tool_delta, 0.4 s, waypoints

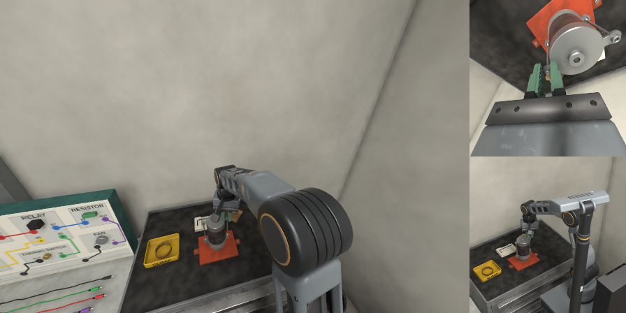R -30 494 449, 0 100 0, -99 0 13, 13. Base. Camera 673, 0 46 89, 100 0 0

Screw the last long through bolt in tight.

R500500499500500396500 B500500500
